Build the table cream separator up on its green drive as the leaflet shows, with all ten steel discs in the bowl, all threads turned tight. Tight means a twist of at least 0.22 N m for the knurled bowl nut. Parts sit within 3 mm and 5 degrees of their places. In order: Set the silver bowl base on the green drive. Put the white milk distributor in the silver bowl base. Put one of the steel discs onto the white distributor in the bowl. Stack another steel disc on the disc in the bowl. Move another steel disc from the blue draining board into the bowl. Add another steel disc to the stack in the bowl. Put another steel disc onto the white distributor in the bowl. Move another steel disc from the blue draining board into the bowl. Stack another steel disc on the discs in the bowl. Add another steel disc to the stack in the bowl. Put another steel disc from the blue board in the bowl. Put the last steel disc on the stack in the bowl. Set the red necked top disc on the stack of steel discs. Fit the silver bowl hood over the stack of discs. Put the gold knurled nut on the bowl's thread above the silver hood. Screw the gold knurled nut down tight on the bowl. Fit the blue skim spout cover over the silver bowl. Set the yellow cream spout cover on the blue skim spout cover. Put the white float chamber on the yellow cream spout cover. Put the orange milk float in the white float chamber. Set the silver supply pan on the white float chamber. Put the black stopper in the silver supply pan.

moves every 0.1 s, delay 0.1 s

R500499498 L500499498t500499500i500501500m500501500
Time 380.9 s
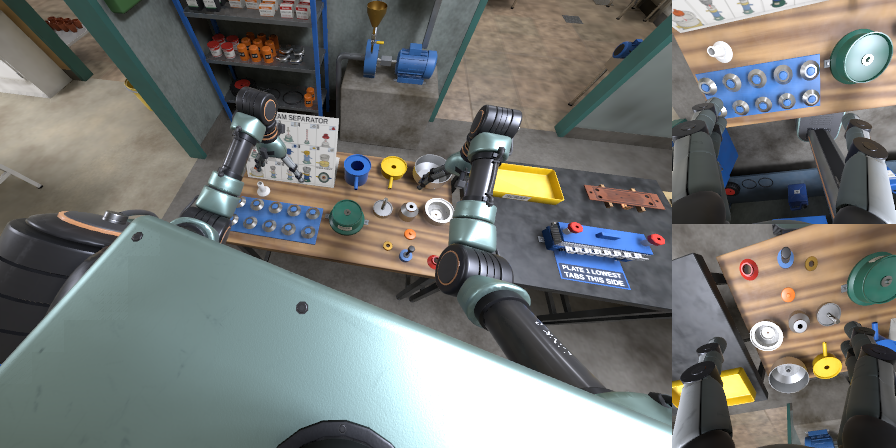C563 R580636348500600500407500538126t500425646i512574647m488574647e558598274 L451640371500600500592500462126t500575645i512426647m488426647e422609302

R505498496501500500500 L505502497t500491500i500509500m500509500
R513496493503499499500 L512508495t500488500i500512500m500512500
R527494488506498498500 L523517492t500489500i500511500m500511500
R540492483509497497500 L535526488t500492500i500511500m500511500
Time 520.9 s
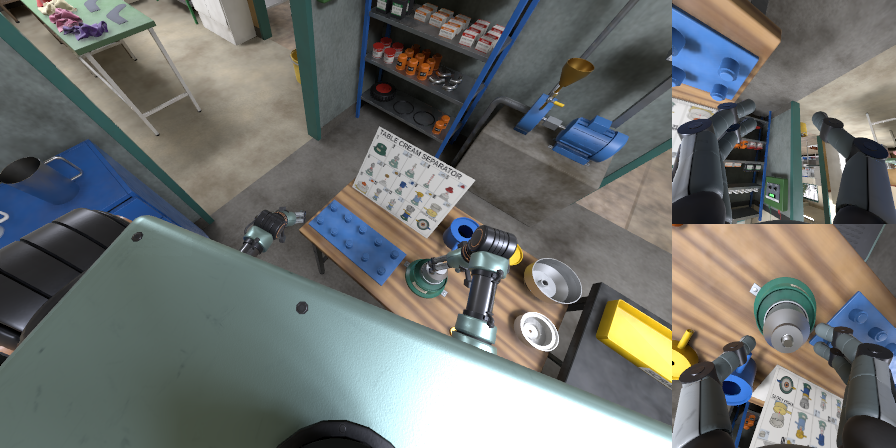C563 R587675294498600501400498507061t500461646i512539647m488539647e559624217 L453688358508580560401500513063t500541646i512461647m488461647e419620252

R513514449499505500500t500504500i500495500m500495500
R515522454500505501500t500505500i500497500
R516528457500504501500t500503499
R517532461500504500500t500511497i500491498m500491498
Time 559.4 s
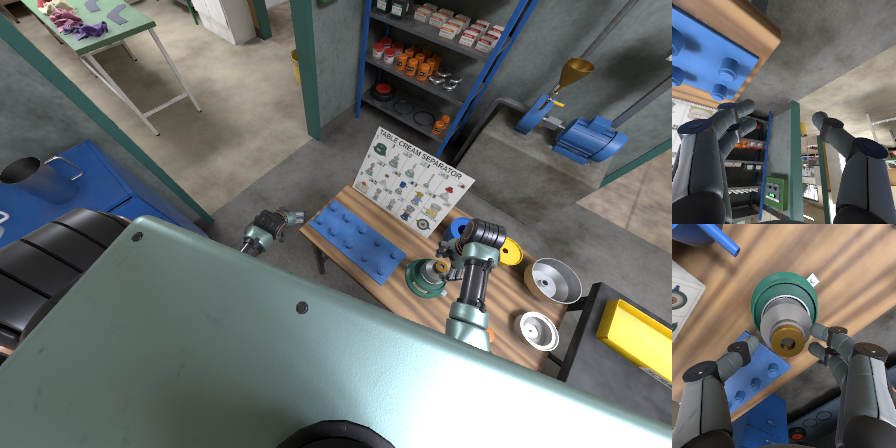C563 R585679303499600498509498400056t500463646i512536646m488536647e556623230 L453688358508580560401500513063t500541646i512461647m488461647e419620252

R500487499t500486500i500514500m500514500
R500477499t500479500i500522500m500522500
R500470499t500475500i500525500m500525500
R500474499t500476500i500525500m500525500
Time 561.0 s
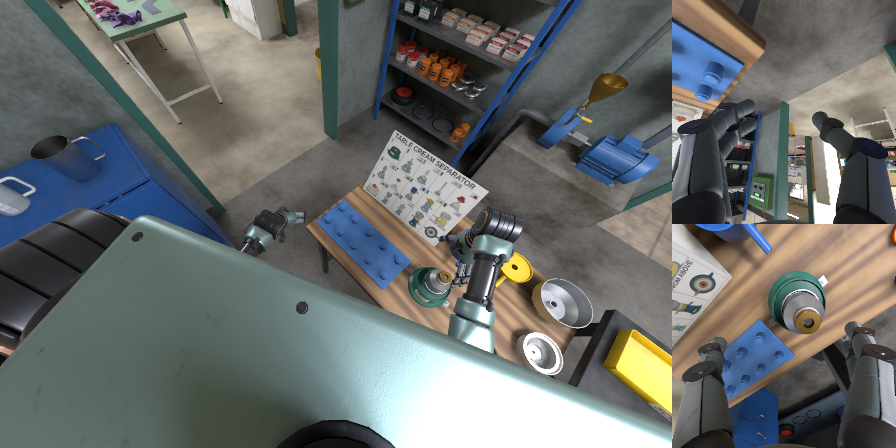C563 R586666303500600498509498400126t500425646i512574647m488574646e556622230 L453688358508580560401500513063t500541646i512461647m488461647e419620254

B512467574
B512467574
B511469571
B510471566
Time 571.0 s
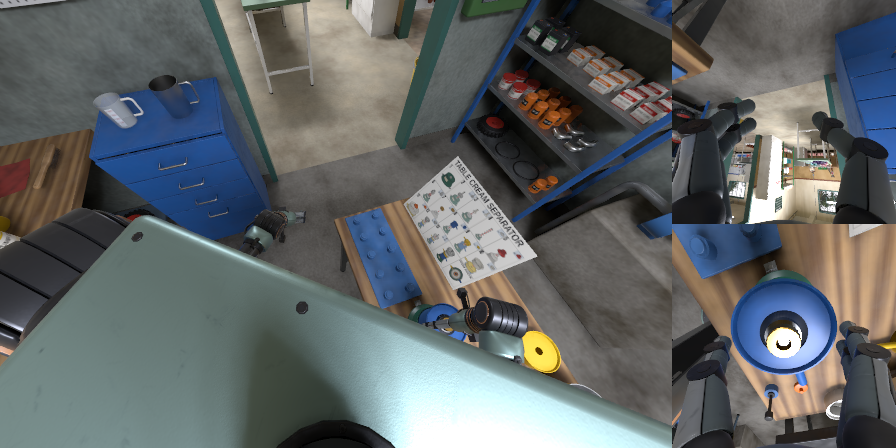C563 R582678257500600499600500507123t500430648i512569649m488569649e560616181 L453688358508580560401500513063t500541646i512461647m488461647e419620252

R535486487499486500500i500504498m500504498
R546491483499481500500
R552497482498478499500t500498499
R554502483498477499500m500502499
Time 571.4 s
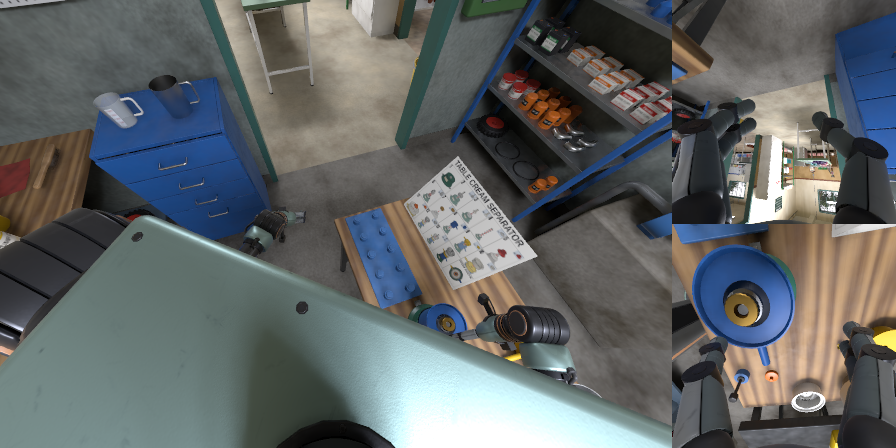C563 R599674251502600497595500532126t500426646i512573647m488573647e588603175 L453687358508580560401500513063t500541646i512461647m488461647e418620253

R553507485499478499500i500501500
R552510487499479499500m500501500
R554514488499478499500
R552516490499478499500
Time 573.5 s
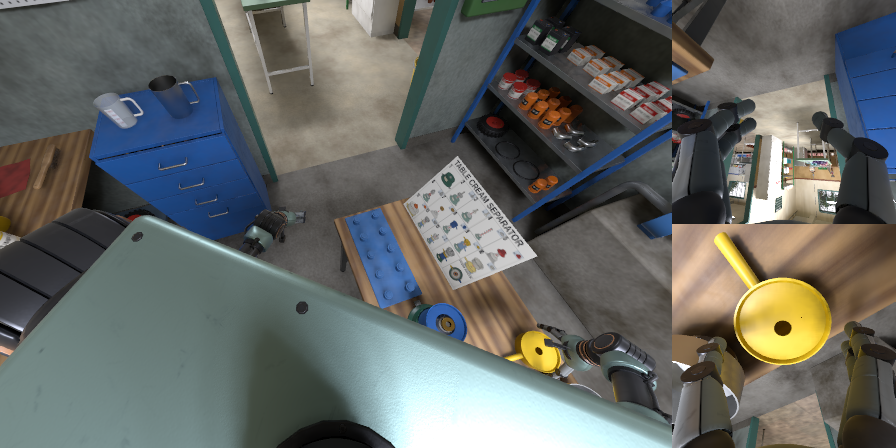C563 R666704238510599498529499596126t500426646i512572647m488573647e604604203 L453687358508580560401500513063t500541646i512461647m488461647e418620253

R498513499t500506502i500496501m500496501
R499513499t500500499i500499499m500499499
R499510499t500502499i500497499m500497499
R499505500t500501499i500498499m500497499
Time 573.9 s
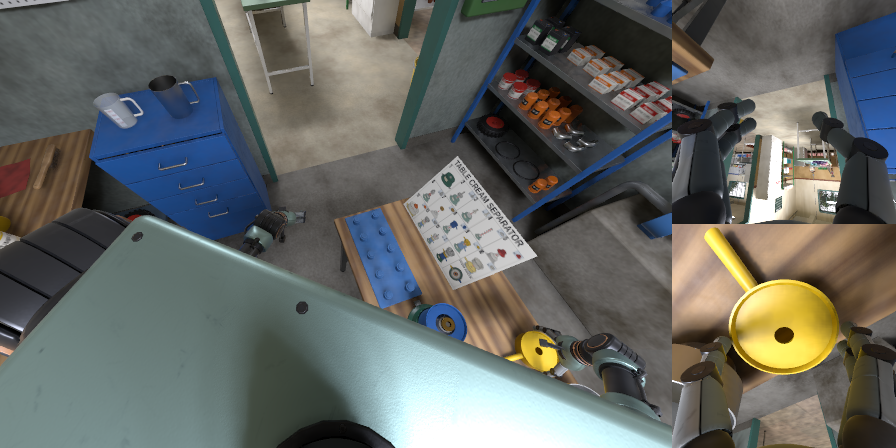C563 R666710237510599498530499595122t500430647i512569648m488569648e604605208 L453687358508580560401500513063t500541646i512461647m488461647e418620252

Rt500503499i500496499m500496499
Rt500504500i500495500m500496500
Rt500504501i500497501m500496501
Rt500516504i500489503m500488503
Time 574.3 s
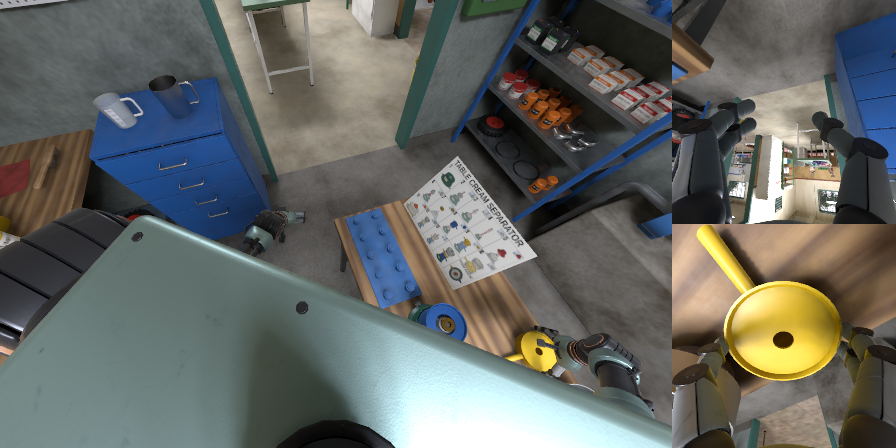C563 R666711237510599498530499595117t500431645i512566646m488566646e603605210 L453687358508580560401500513063t500541646i512461647m488461647e418620252

R500493499t500528504i500480504m500479504
R499487500t500531503i500477503m500477503
R493482504500503500500t500531502i500476503m500475503
R484478510500508500500i500475503
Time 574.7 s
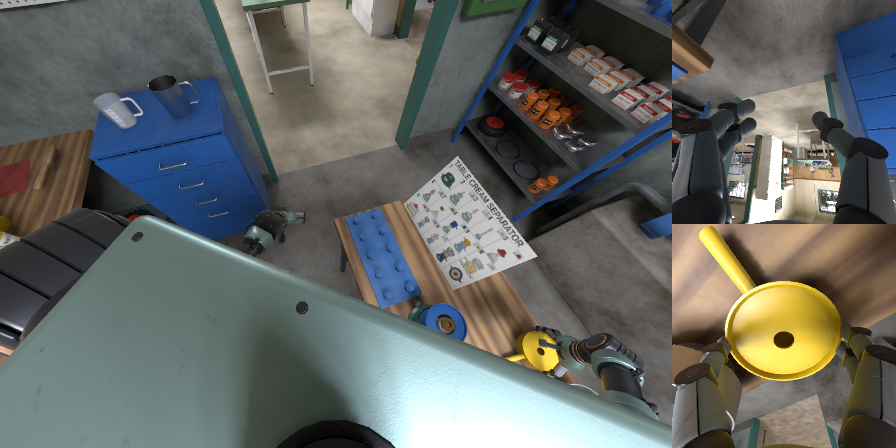C563 R666708237510599497530499595114t500434646i512565647m488565647e603605204 L453687358508580560401500513063t500541646i512461647m488461647e418620252

R474474516500513500500
R466471522500517500500i500476503
R461469526500520500500t500529502
R462470527500521500500t500528503i500477503m500476503
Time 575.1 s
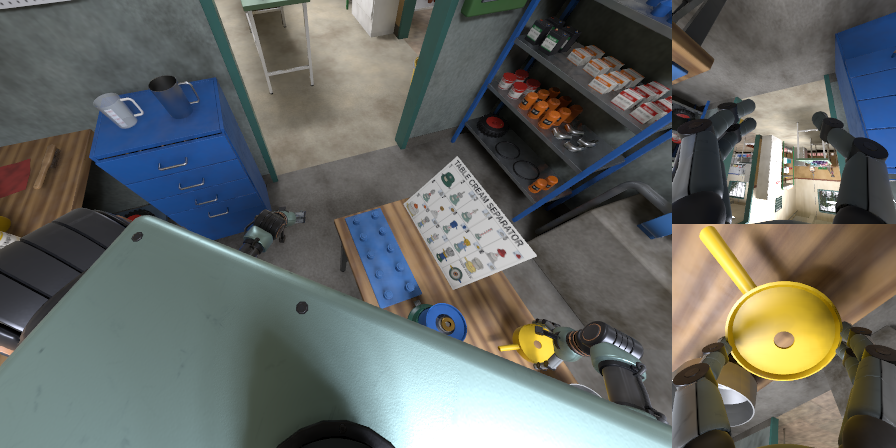C563 R655697246510599495549499587114t500434646i512565647m488565647e601604195 L453687358508580560401500513063t500541646i512461647m488461647e418620253

R461471527500521500500t500527503i500478503m500477503
R460471528500521501500t500526503i500479503m500478503
R461472528501521501500
R462472529501520500500t500525503m500479503
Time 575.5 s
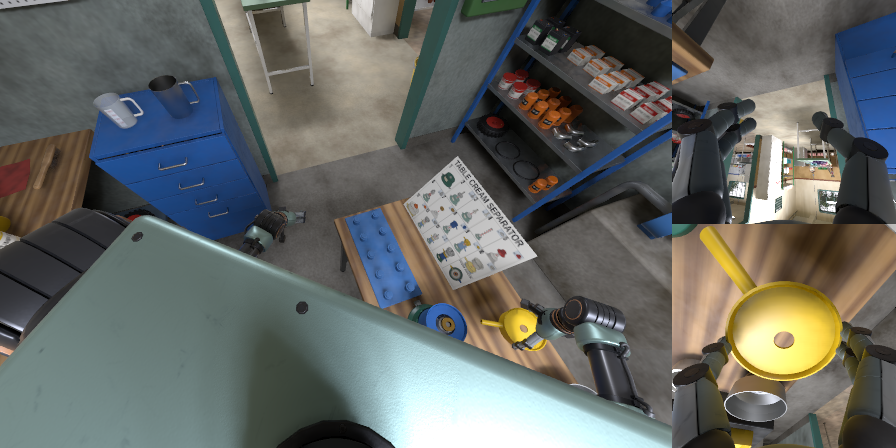C563 R641687256508599492571500571114t500434646i512565647m488565647e599605194 L453687358508580560401500513063t500541646i512461647m488461647e418620252

R462474530500520500500
R463475532500520501500
R465477534500519501500
R466478537500518500500
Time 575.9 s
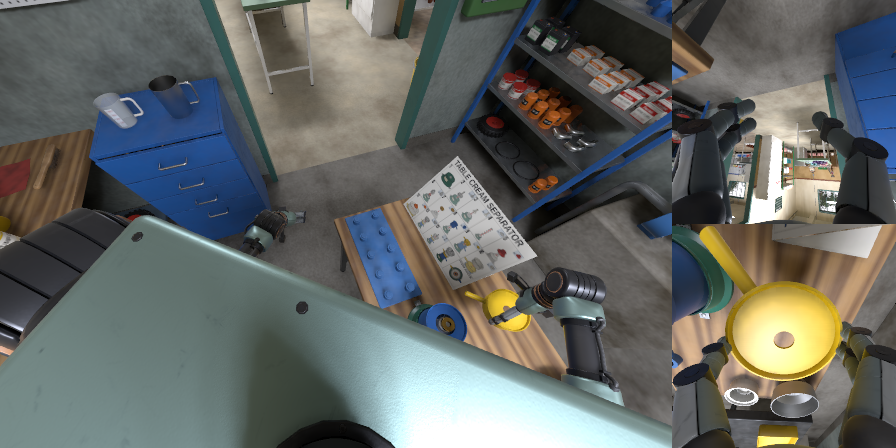C563 R623675271505599491590499543114t500434646i512565647m488565647e590614204 L453687358508580560401500513063t500541646i512461647m488461647e418620252

R468480539500517500500
R470483541500517500500
R473486543500515500500
R474488546500514500500
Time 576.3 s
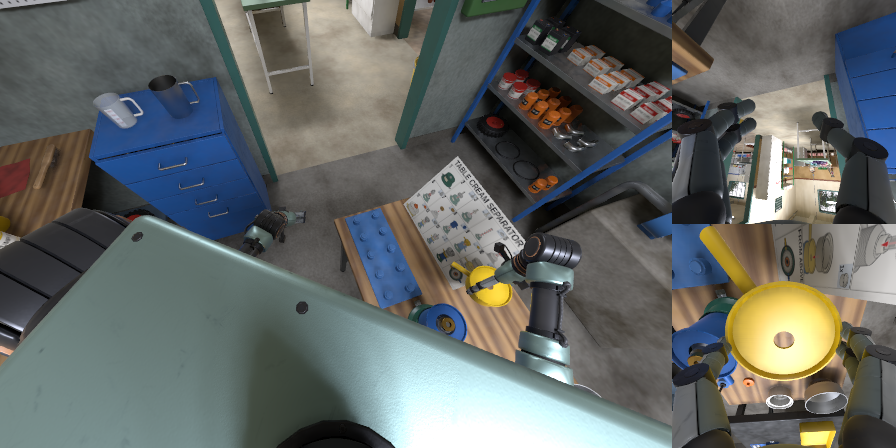C563 R612668286503599490598499522114t500434646i512565647m488565647e581619218 L453687358508580560401500513063t500541646i512461647m488461647e418620252

R476489548500513500500
R476489548500513500500i500480503
R477489547501513500500
R477489546501513500500
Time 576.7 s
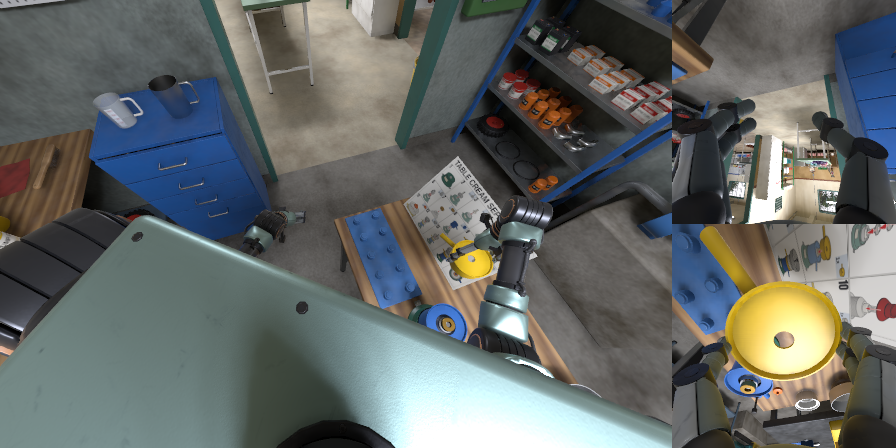C563 R601663306501599489600499502114t500434646i512565647m488565647e570618241 L453688358508580560401500513063t500541646i512461647m488461647e418620252

R477489546501513500500
R478490545500512500500
R484492534500510500500
R489494523501507500500
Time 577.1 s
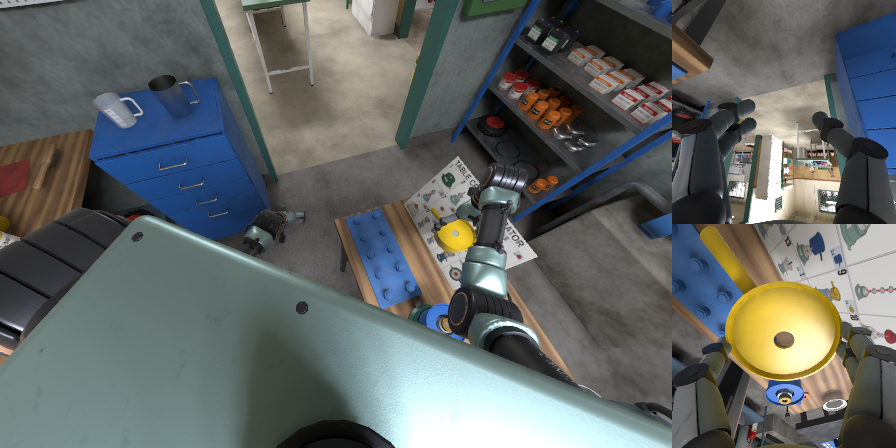C563 R592659326499599489598499483114t500434646i512565647m488565647e565610259 L453687358508580560401500513063t500541646i512461647m488461647e418620252

R494496510
hold
hold
hold
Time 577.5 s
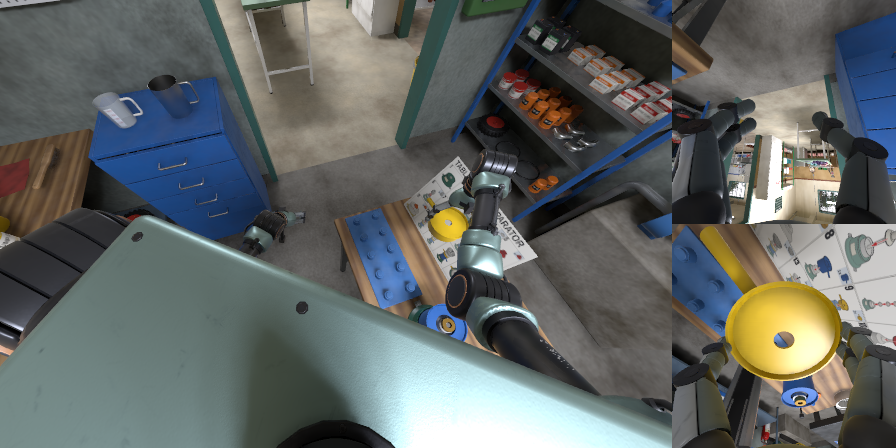C563 R589658333498599489597499476114t500434646i512565647m488565647e564606264 L453688358508580560401500513063t500541646i512461647m488461647e418620251

hold
hold
R500499500
R501499499
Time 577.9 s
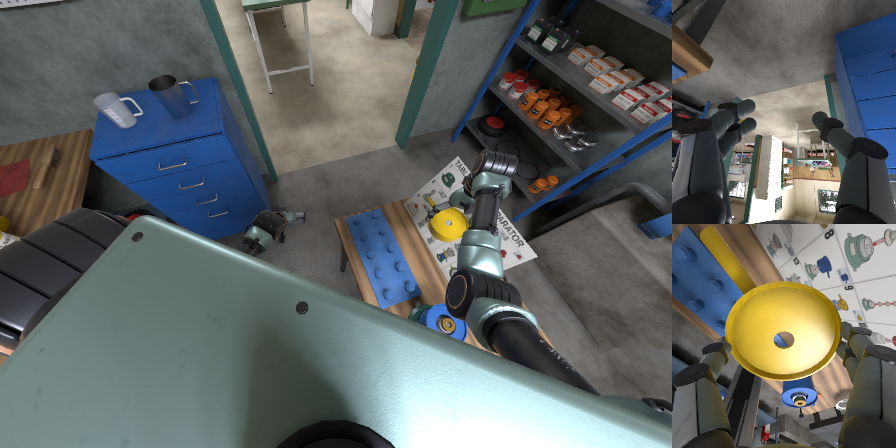C563 R589658333498599490597499477114t500434646i512565647m488565647e564606264 L453688358508580560401500513063t500541646i512461647m488461647e418620252

R501499499
hold
hold
hold
B495499500
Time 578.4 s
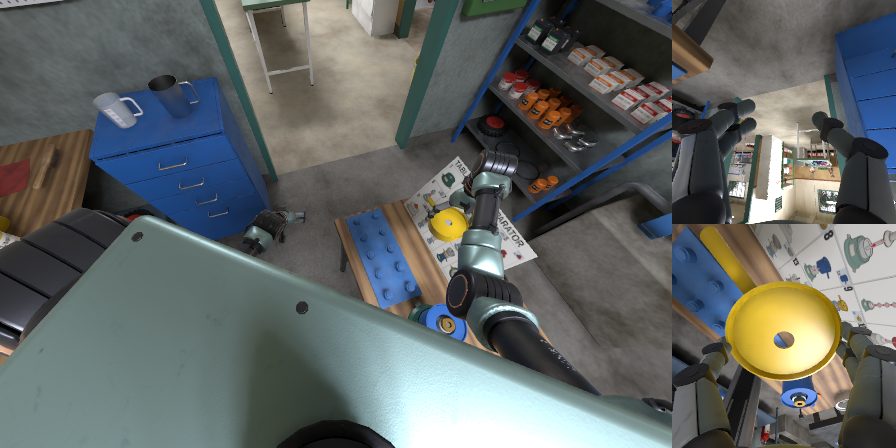C563 R589658333498599490597499477114t500434646i512565647m488565647e564606264 L453687358508580560401500513063t500541646i512461647m488461647e418620252

B485496500
B473493500
B462489501
B453487501
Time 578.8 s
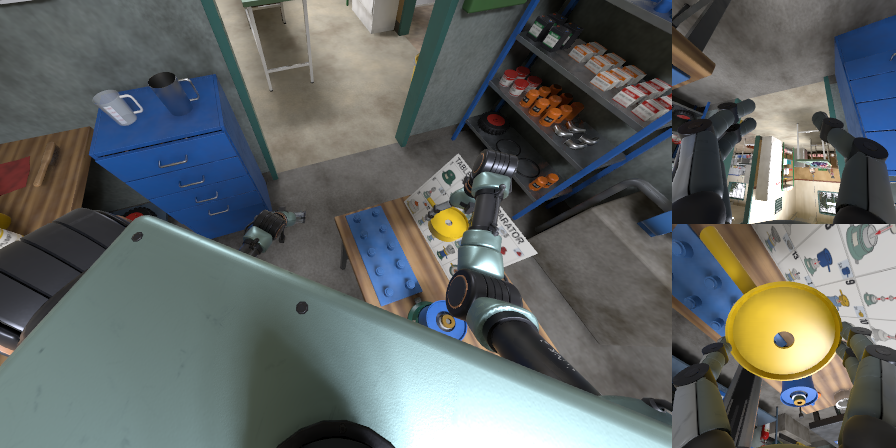C564 R589659332498599489597499477114t500434646i512565647m488565647e563606261 L453688356508580559401500513063t500541646i512461647m488461647e418620248

B446485501
B441484500
B438482501
B436482501
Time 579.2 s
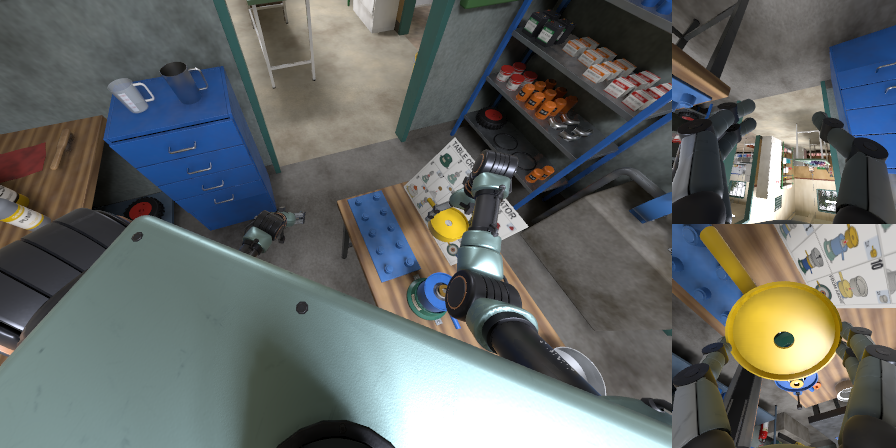C563 R589658333498599490597499477114t500434646i512565647m488565647e564607264 L453687358508580560401500513063t500541646i512461647m488461647e418620252

B437482501
B440483501
B444484501
B451487500
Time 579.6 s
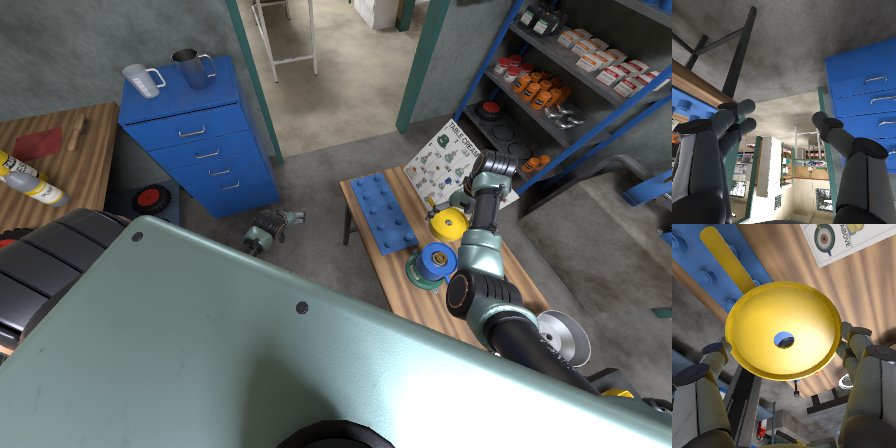C563 R589658333498599490597499477114t500434646i512565647m488565647e564606262 L453687358508580560401500513063t500541646i512461647m488461647e418620249

B461489500
B470492501
B481495501
hold
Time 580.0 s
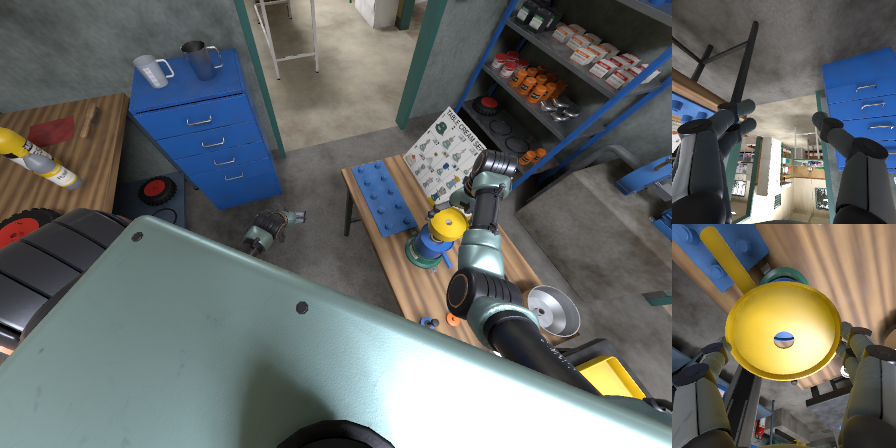C563 R590658334498599490597500477114t500434646i512565647m488565647e564606266 L453687359508579560401500513063t500541646i512461647m488461647e418620253

hold
hold
hold
hold
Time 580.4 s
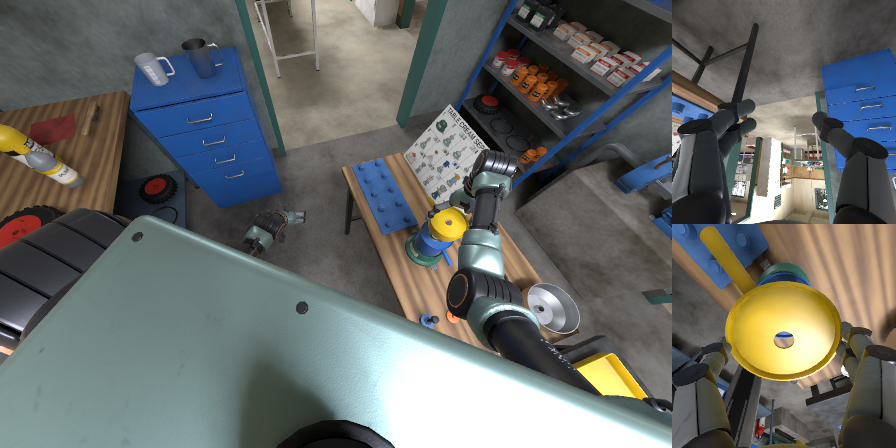C563 R589658333498599489597499477114t500434646i512565647m488565647e564606264 L453688358508580560401500513063t500541646i512461647m488461647e418620251

hold
hold
hold
hold
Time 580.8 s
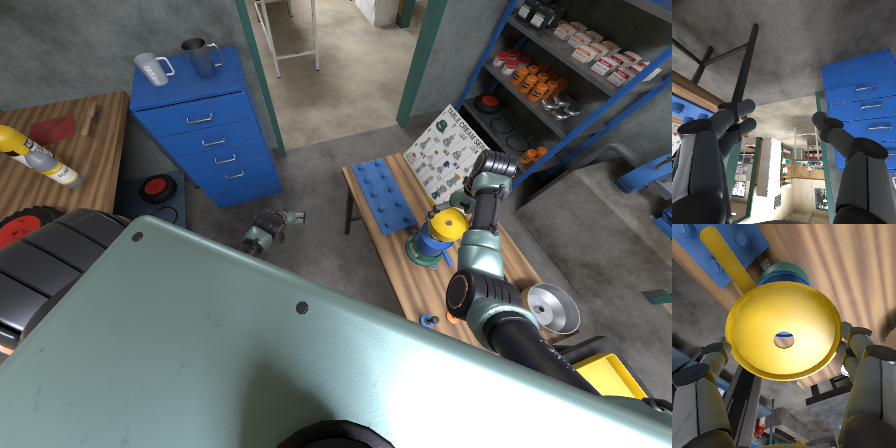C563 R589658333498599490597499477114t500434646i512565647m488565647e564606265 L453687358508580560401500513063t500541646i512461647m488461647e418620252

hold
hold
R500505498
R501512498
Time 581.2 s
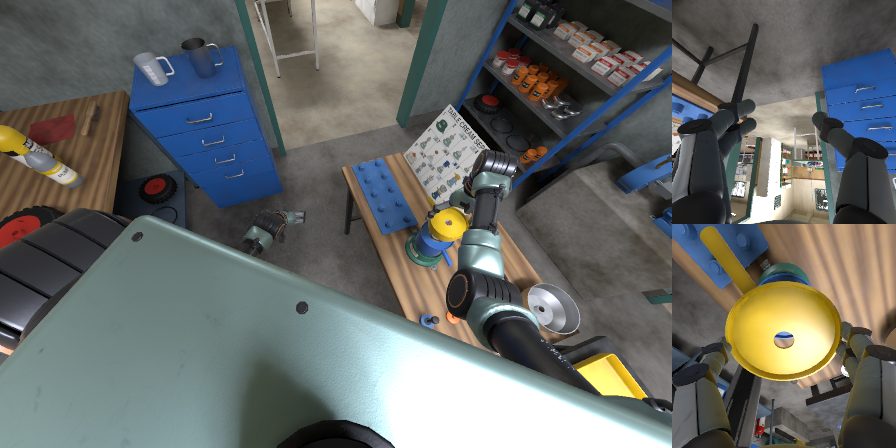C563 R589658333498599489597499477114t500434646i512565647m488565647e564606264 L453688358508580560401500513063t500541646i512461647m488461647e418620251

R501517498500501500500
R502517499
R501515499
R500511499
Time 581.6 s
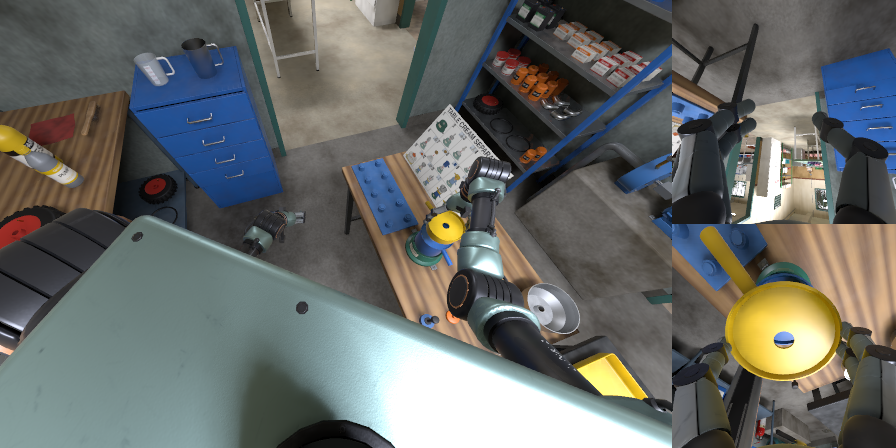C563 R590666333498599489597499476114t500434646i512565647m488565647e565606264 L453688358508580560401500513063t500541646i512461647m488461647e418620252

R500505499
hold
hold
hold
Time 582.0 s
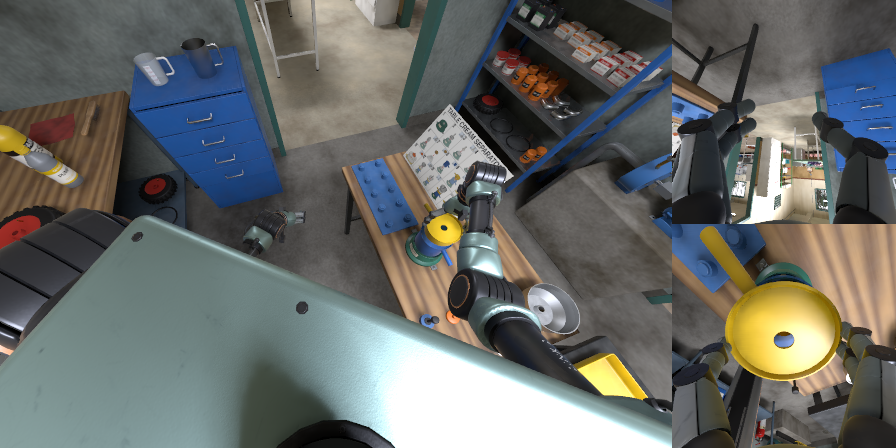C563 R590668333498599489597499476114t500434646i512565647m488565647e565606264 L453687358508580560401500513063t500541646i512461647m488461647e418620252

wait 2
R500506499501500499500
R500512499502500499500
R500513498502500500500
R500510498t500518502i500485502m500484502
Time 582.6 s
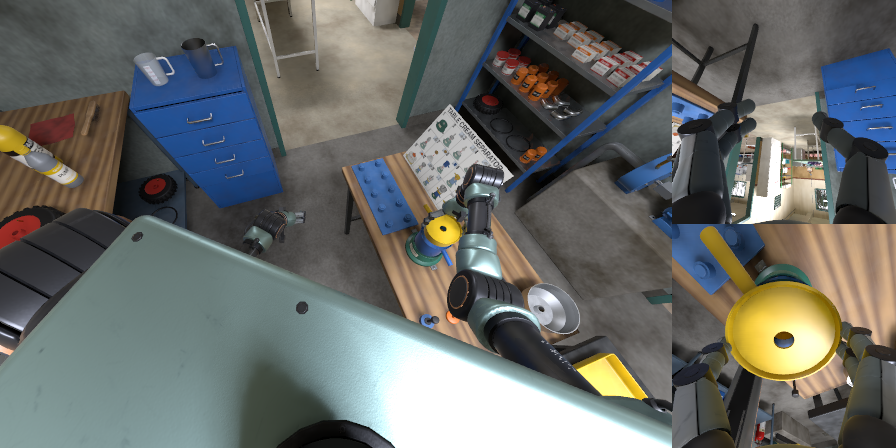C563 R590671333499600491597499476114t500434646i512565647m488565647e565607264 L453688358508580560401500513063t500541646i512461647m488461647e418620252

R500507498t500506501i500495501m500495501
R500504499t500499500i500501500m500501500
Rt500498500i500502500m500502500
Rt500498500i500503500m500503500
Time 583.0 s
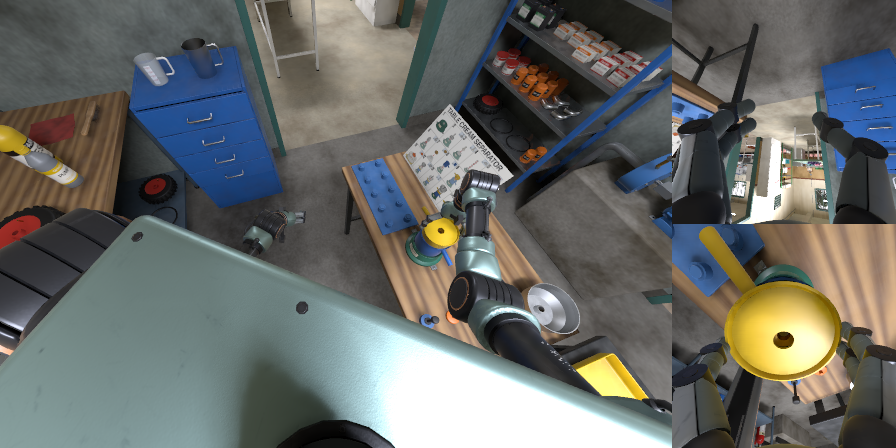C563 R590675333499600492597499476117t500432646i512566647m488566647e565607263 L453687358508580560401500513063t500541646i512461647m488461647e418620252

Rt500497500i500504500m500504500
R500499498t500494500i500506500m500506500
Rt500495500
Rm500503500
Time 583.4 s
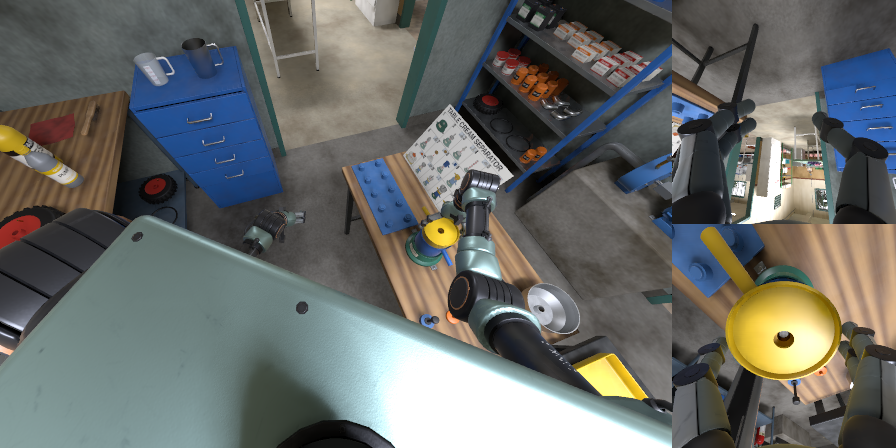C563 R590675333499600492597499476126t500428645i512571647m488571646e565607263 L453688358508580560401500513063t500541646i512461647m488461647e418620252

hold
R500499498
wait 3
R501491499
R501484498
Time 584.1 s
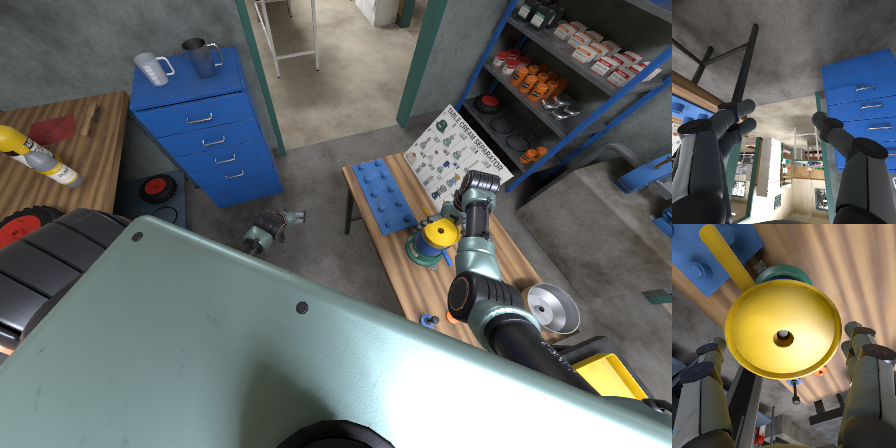C563 R590674333499600492597499476126t500425645i512574647m488574646e565607263 L453688358508580560401500513063t500541646i512461647m488461647e418620252

R503481492
R507482484
R515486472
R521492460501499500500
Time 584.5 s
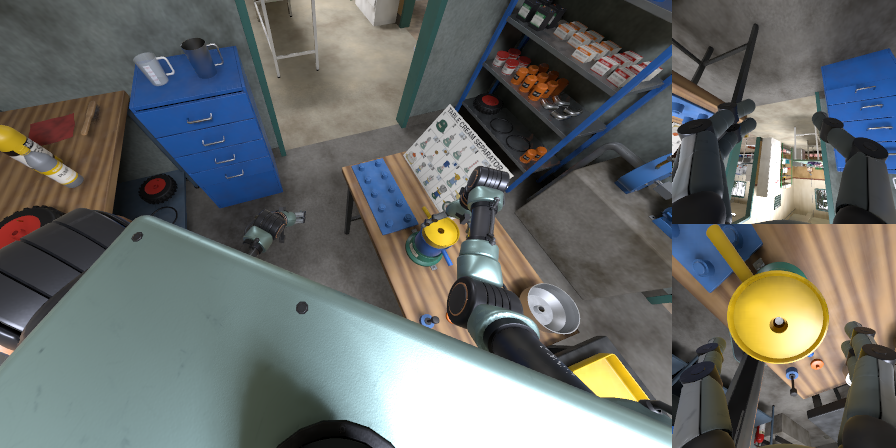C563 R592668330499600492597499476126t500425645i512574647m488574646e565609260 L453688358508580560401500513063t500541646i512461647m488461647e418620252

R525497454
R526500452501500500500
R526504452501500500500
R525508454501500500500
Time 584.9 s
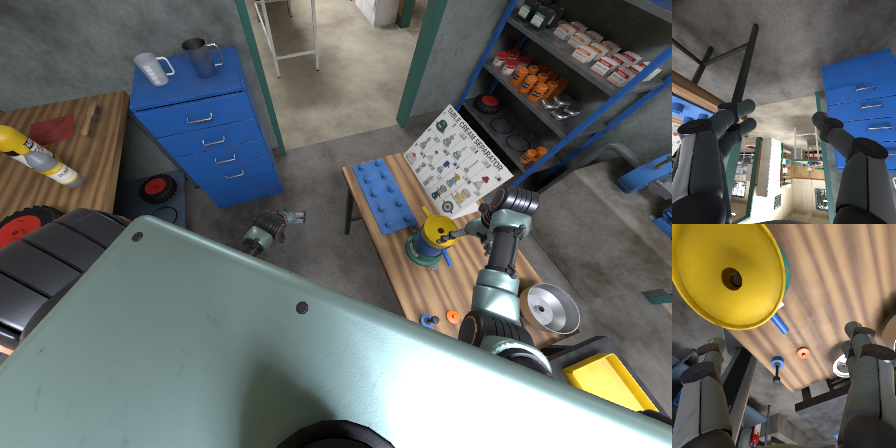C563 R601666312499600494597499476126t500425645i512574647m488574646e571617243 L453687358508580560401500513063t500541646i512461647m488461647e418620252

R526511454501500499500
R526512455
R527515454501499500500
R526517456
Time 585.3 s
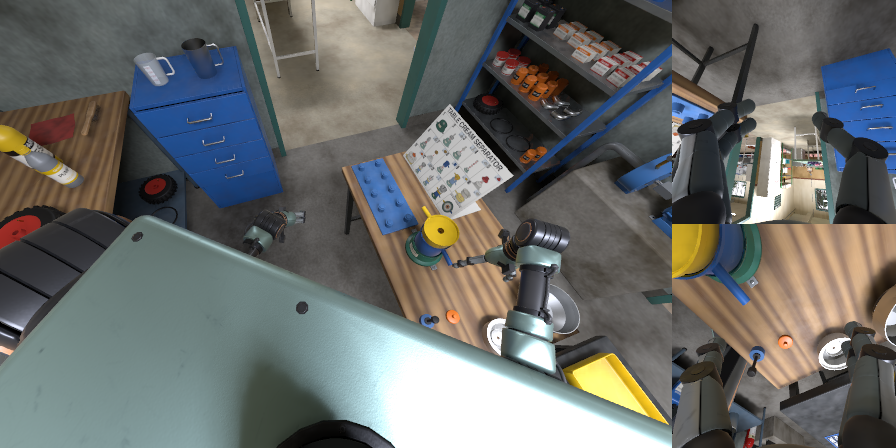C563 R612670293500600495597499476126t500425645i512574647m488574646e581618223 L453688358508580560401500513063t500541646i512461647m488461647e418620252

R526520457501500500500
R525522458502500499500
R525523460
R524524461
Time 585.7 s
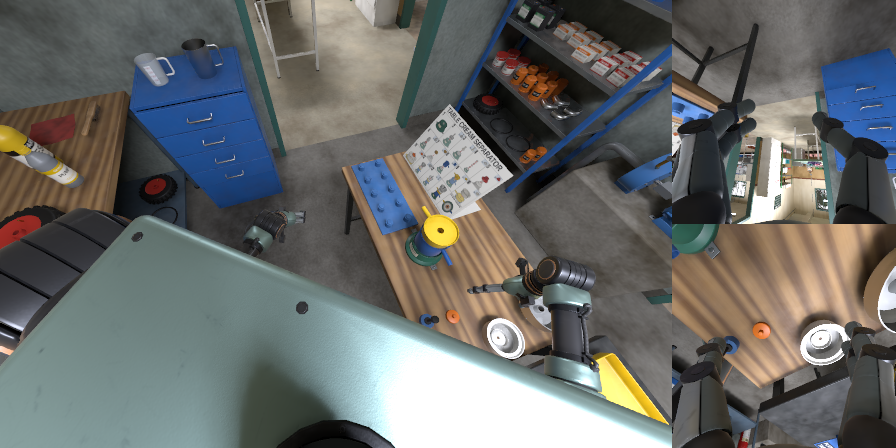C563 R623679275500600497597499477126t500425645i512574647m488574646e591613204 L453687358508580560401500513063t500541646i512461647m488461647e418620252

R525525461501500500500
R524525462502500500500
R524527462502500499500
R521526465
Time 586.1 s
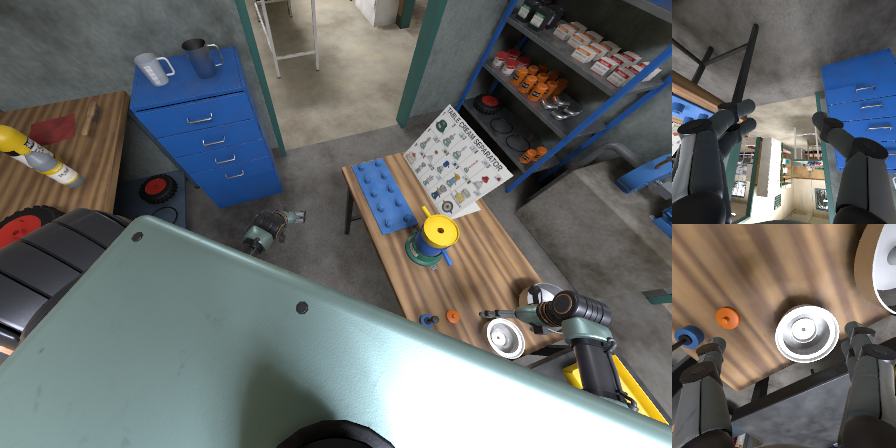C563 R635692256500600499597499477126t500425645i512574647m488574646e598606192 L453687358508580560401500513063t500541646i512461647m488461647e418620252

R514522476
R508518486
R502514495
R500511498
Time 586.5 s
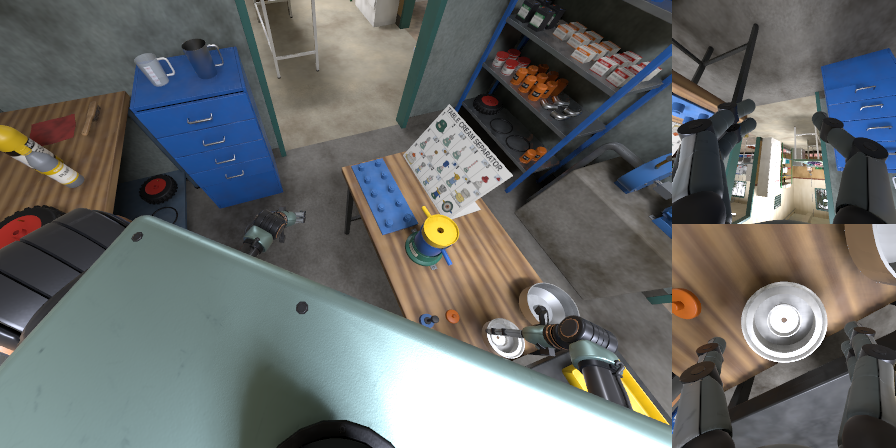C563 R641701247501600500597499477126t500425645i512574647m488574646e597606192 L453687358508580560401500513063t500541646i512461647m488461647e418620253

R499506500
hold
hold
hold
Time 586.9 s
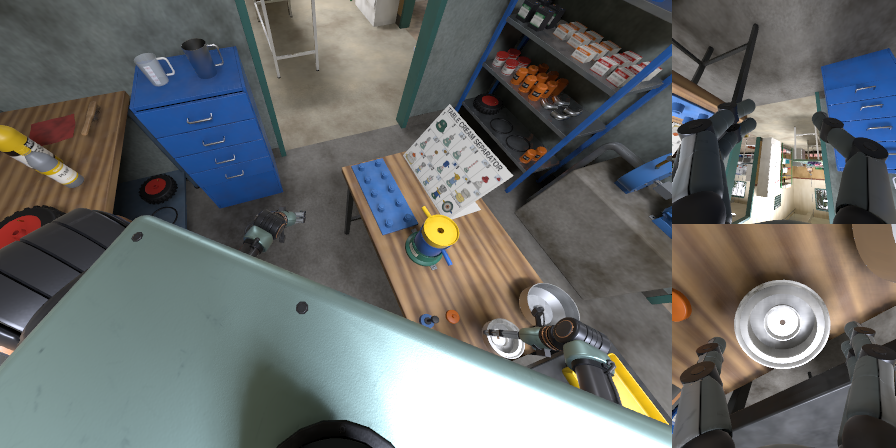C563 R641704247501600500597499477126t500425645i512574647m488574646e596607193 L453687358508580560401500513063t500541646i512461647m488461647e418620253

hold
hold
R498498500
hold
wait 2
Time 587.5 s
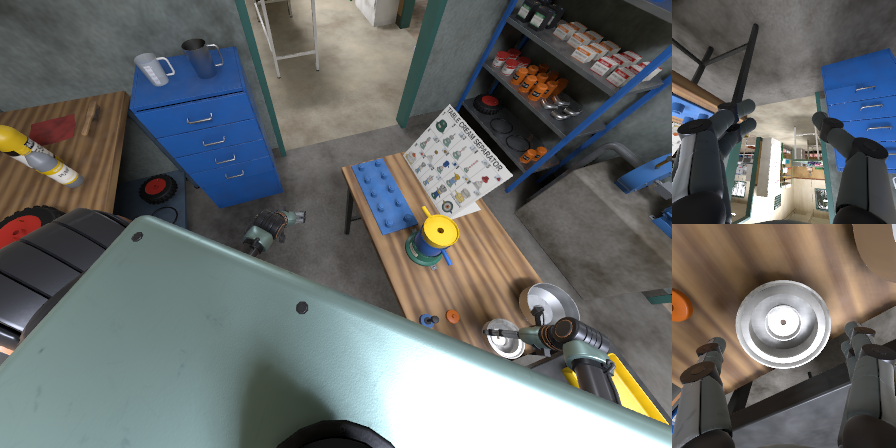C563 R640703248501600500597499477126t500425645i512574647m488574646e596607193 L453687358508580560401500513063t500541646i512461647m488461647e418620252

R499505500501499500500t500503501i500498501m500498501
R498510500t500509503i500493502m500493502
R498514500t500504501i500497501m500497501
R499514500t500509503i500493502m500493502
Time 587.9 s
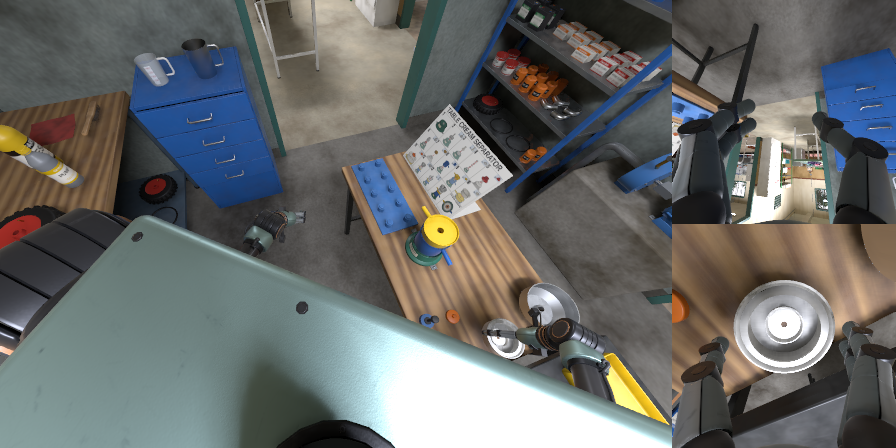C563 R640707248501600500598499478124t500430647i512570648m488570648e595608194 L453687358508580560401500513063t500541646i512461647m488461647e418620253

R499510500t500501498i500496499m500498499
R499505500i500494499
Rt500501500i500499500m500499500
Rt500515504i500492503m500490503
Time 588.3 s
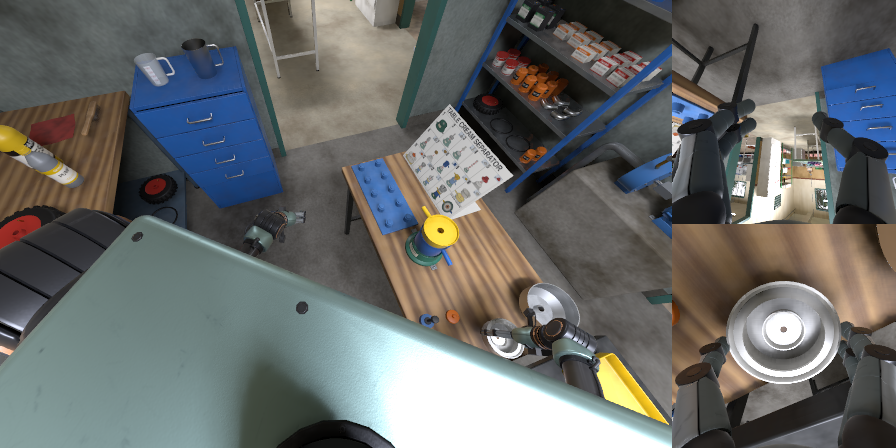C563 R640711248501600500598499478119t500431646i512567647m488568647e594610198 L453687358508580560401500513063t500541646i512461647m488461647e418620252

Rt500528506i500483505m500481505
R499498499t500528504i500480504m500480504
R500494499t500529502i500477503m500477503
R499487500
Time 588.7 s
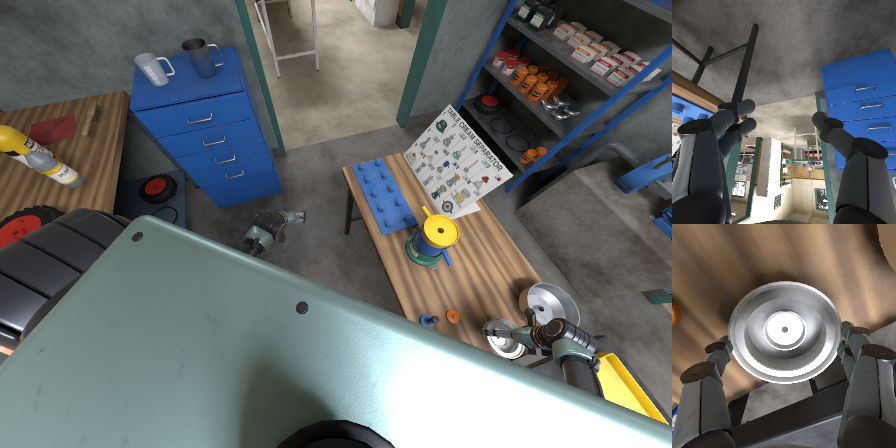C563 R640710248501600500598499478115t500435648i512567648m488567648e594610198 L453687358508580560401500513063t500541646i512461647m488461647e418620252

R495479507
R489473516
R483467525
R479463532
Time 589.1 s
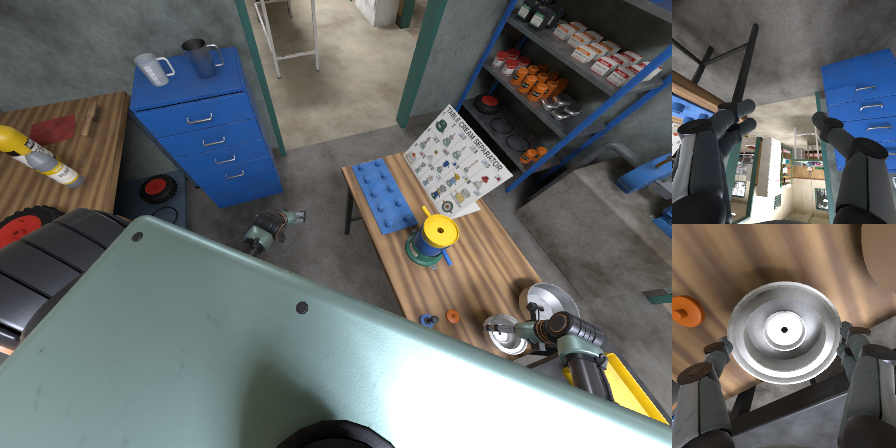C563 R636699254501600500598499478114t500435647i512566648m488566648e595608194 L453687358508580560401500513063t500541646i512461647m488461647e418620253

R477462536
R477463537
R476464537
R476464537
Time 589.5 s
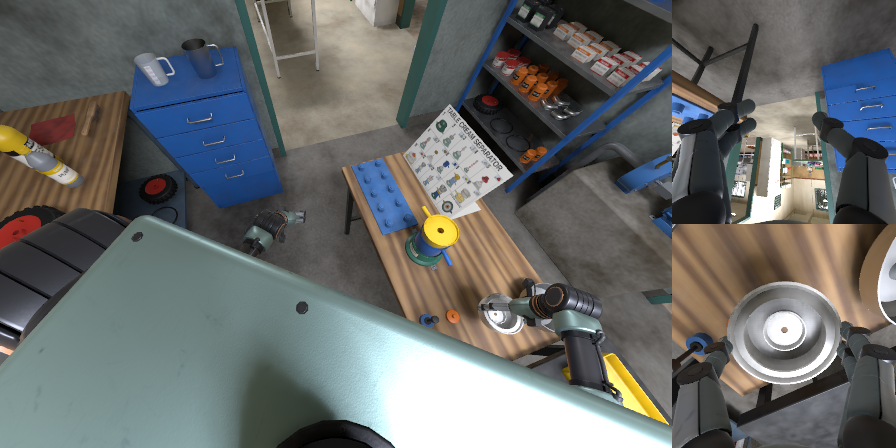C563 R627684270501600500598499478114t500435647i512566648m488566648e593611199 L453687358508580560401500513063t500541646i512461647m488461647e418620252

R475465538
R475466539
R475469540
R475472540
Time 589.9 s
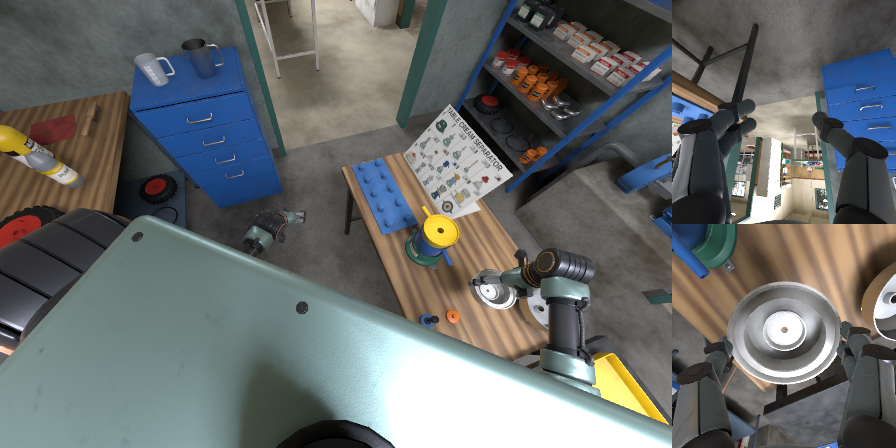C563 R618672285501600500598499478114t500435647i512566648m488566648e589615209 L453687358508580560401500513063t500541646i512461647m488461647e418620252

R474474541
R473475543
R472478544
R471481545
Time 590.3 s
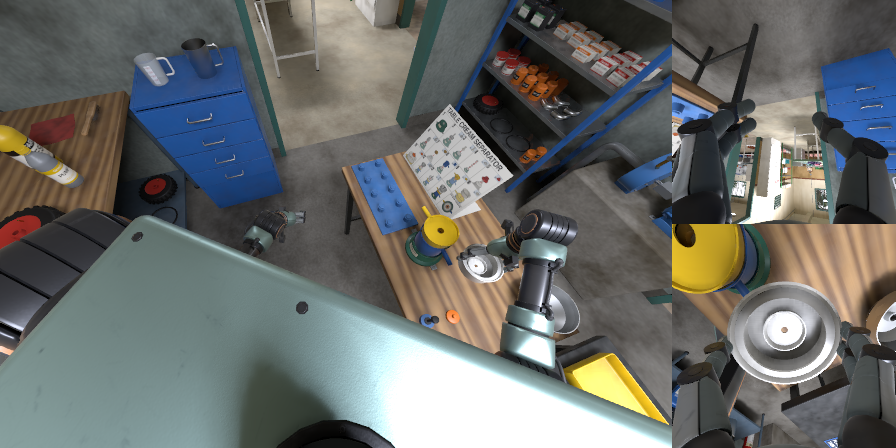C563 R606660305501600500598499478114t500435647i512566648m488566648e576619233 L453687358508580560401500513063t500541646i512461647m488461647e418620252

R472486545
R473488545m500479503
R473491544
R475494541
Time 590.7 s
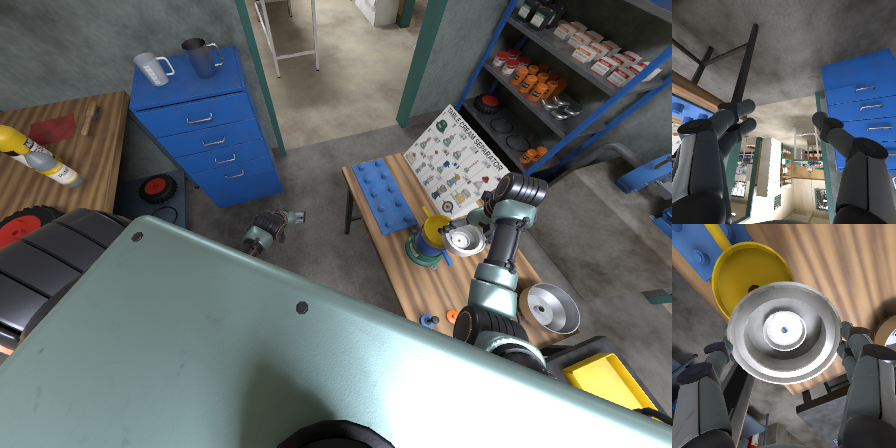C563 R596656322501600500598499478114t500435647i512566648m488566648e567616248 L453688358508580560401500513063t500541646i512461647m488461647e418620252

R482500527
R490504514
R497509504
R500510500
